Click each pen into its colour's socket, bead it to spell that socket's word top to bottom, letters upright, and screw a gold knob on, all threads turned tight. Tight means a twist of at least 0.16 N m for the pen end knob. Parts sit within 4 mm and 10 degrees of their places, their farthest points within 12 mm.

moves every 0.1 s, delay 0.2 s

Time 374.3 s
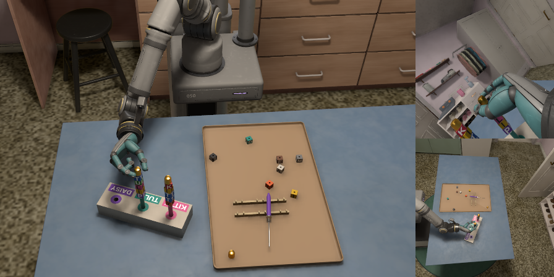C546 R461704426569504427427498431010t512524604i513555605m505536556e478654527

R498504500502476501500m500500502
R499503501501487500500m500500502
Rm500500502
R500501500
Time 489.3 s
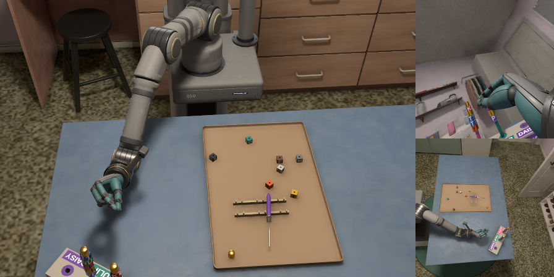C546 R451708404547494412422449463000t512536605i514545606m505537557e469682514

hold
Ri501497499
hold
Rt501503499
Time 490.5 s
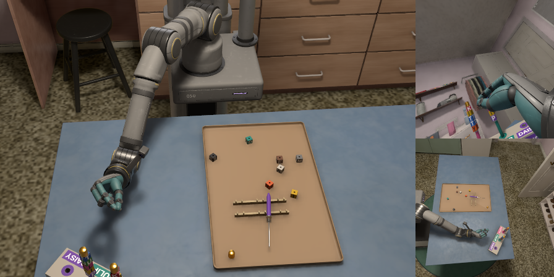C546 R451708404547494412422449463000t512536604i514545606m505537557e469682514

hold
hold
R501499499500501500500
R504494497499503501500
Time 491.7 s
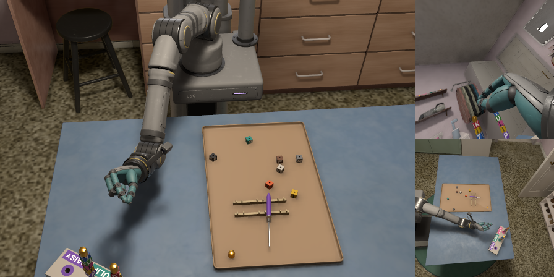C546 R461692399525493403417447482000t512536603i514545605m505537557e479672514

R569474506518516495500
R580482513523512495500
R591490521528507494500e540462528
R601498531533501495500e539463533
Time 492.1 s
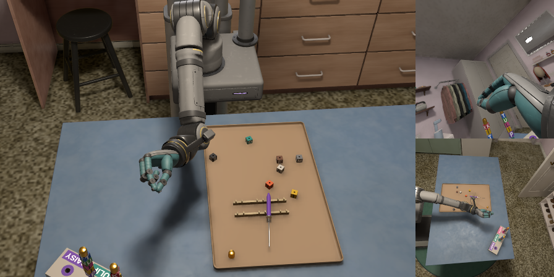C546 R478684400508506400413452490000t512536603i514545605m505537557e488663517

R610504542536494495500e536464537
R615508553538488496500e529467541
R618510563537482497500e524470542
R616510572536477499500i501497499e518473543
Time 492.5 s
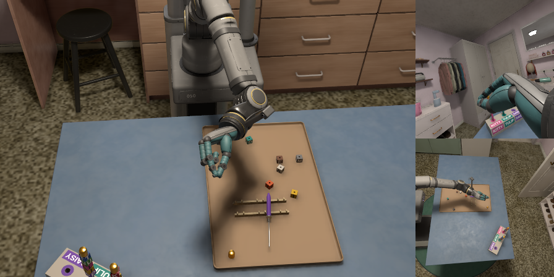C546 R510684410508539408411462476000t512536603i514545605m505537557e500652526

R612509579533473499500e513476542
R603507583530470500500e508479541
R592505584526470500500e505483538
R579503580522471500500e502486534
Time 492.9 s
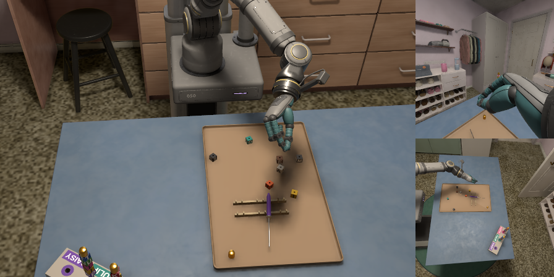C546 R547687434528569433420478444000t512536603i515545605m505537557e507643539

R565502573517474500500e500489529
R551501562513478500500
R537501548510483500500
R523501532507488500500
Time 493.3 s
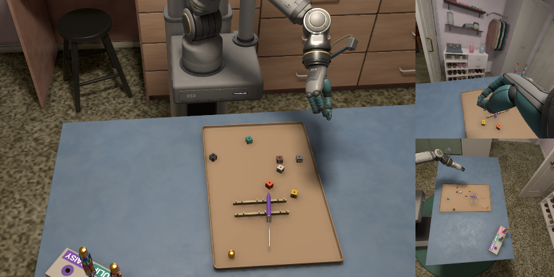C546 R572688460544581462442493419000t512536603i515545605m505537557e508638550

R512501518
hold
R501501502
hold
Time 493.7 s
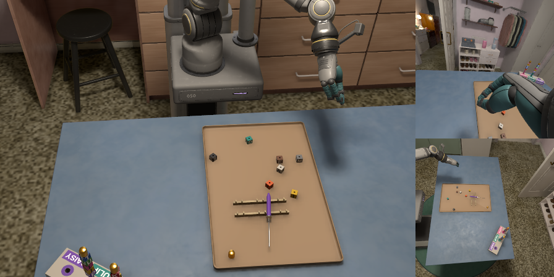C546 R580688471548584474453499412000t512536603i515545605m505537557e507637554

hold
hold
hold
hold
R498501499
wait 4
Rt501500500i500502501m500500502
Rt500488503i499516503m499499514
Rt499470503i500530502m498516538
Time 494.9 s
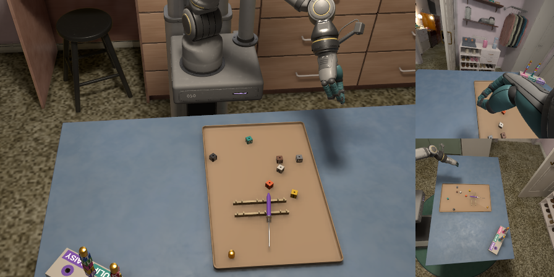C546 R580688471548584474453500412000t512536603i515545605m505537557e507637555

Rt500460501i503535499m498543544
Rt501468498m499552530
Rt501479496i503516496
Rt501489497
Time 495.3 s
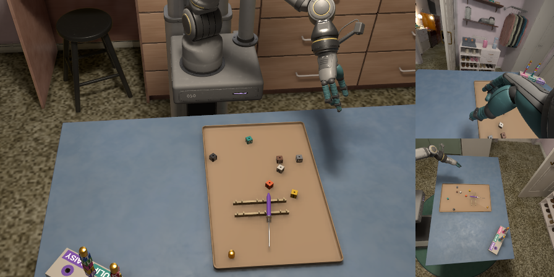C546 R580688471548584474453500412053t512504606i516578607m503562602e507637555

Rm500506499
Rt500498500m500503500
hold
B500497500
B500491500
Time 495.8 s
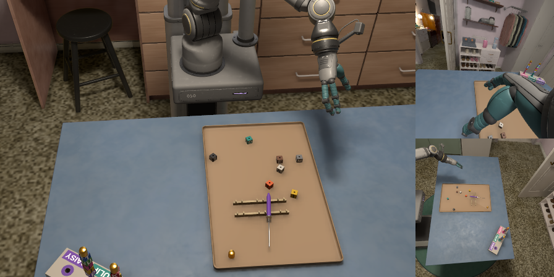C546 R580688471548584474453500412081t513489603i518586605m503589605e507637555

B499484500
B499477500
B499471500
B499465500
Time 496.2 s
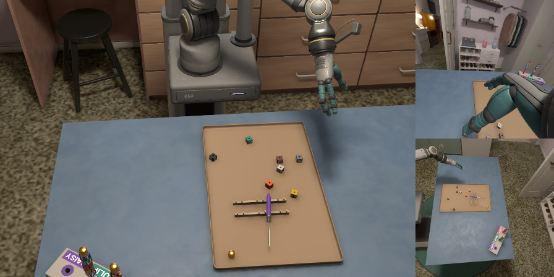C546 R577688471548584474453500412081t513489603i518587605m503590605e504637555

B499460499
B499454499
B498449500
B498444500
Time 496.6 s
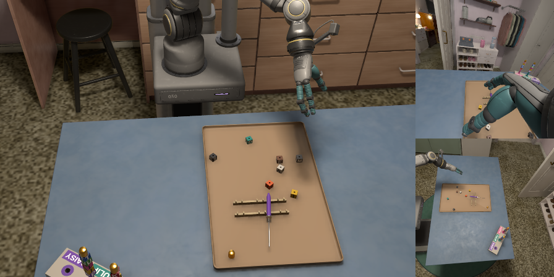C546 R563688470548584474453500412081t513489603i518587605m503590605e490637554

B498440500
B498436499
B498433500
B498430499
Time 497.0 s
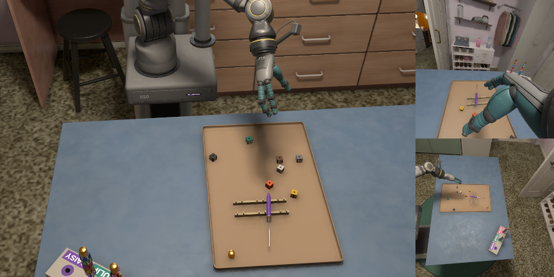C546 R539687470549583474453500412081t513489603i518587605m503590605e467637552

B498428500
B497425499
B497424499
B497423499
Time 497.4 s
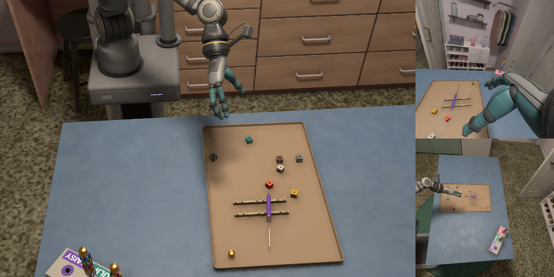C546 R511688467548584474453500412081t513489603i518587605m503590605e440638548

B498423500
B498423500
B498424500
B498426499
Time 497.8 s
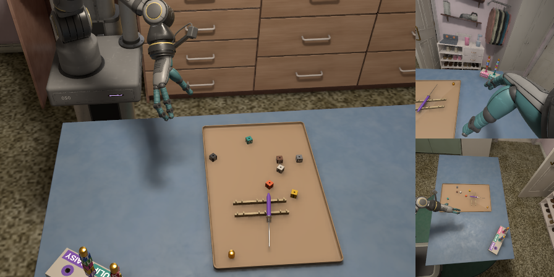C546 R475688465548584474453500412081t513489603i518587605m503590605e400638546

B498428499
B497431499
B498433500
B499436500
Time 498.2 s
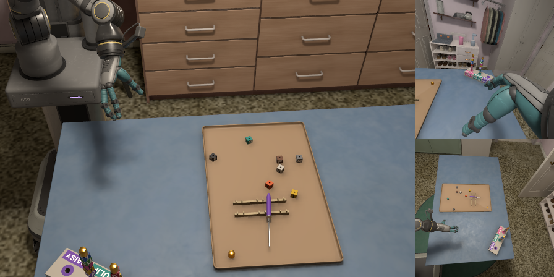C546 R450688466548584473453499412081t513489603i518587605m503590605e377638545

B499440500
B499445499
B498450499
B498455500
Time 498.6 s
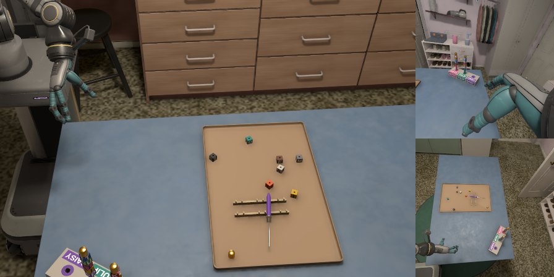C546 R418688462548584474453500412081t513489603i518587605m503590605e345638543

B499460500
B499466500
B499472500
B499478500
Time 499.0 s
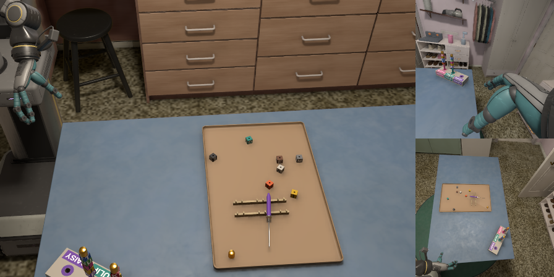C546 R401688462548584474452500412081t513489603i518587605m503590605e331638543

B500484500
B500491500
B501497500
B508500500
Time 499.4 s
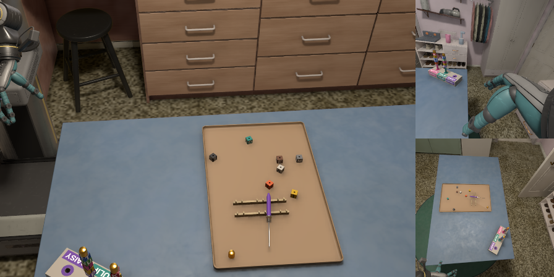C546 R391688461548584474452500412081t513489603i518587605m503590605e321638542

B519500500
B531500499
B541500499
B550500500
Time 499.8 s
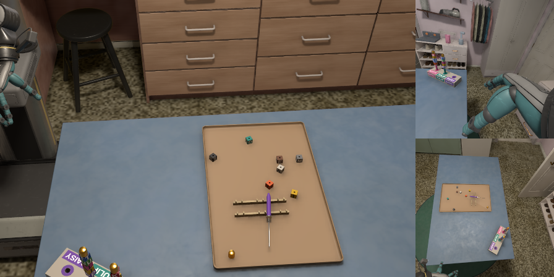C546 R391688458548584474452500412081t513489603i518587605m503590605e321638538

B558500500
B564499500
B568499499
B569499499
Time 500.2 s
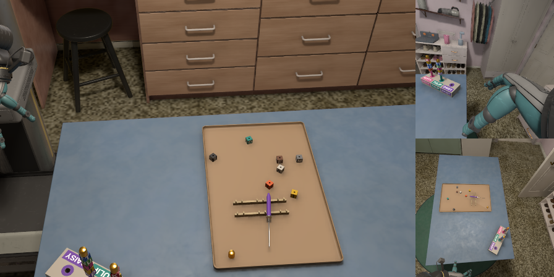C546 R392688438548584474452500412081t513489603i518587605m503590605e322638519

B569500500
B567500500
B563500500
B557499499
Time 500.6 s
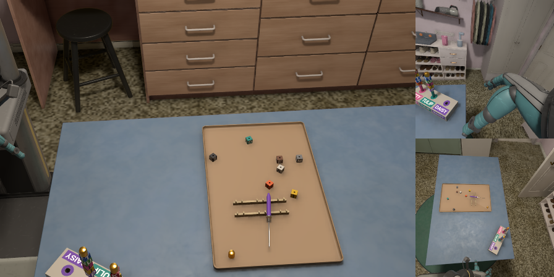C546 R394688409548584474452500412081t513489603i518587605m503590605e324638490

B550500500
B541500499
B530501499
B519501499
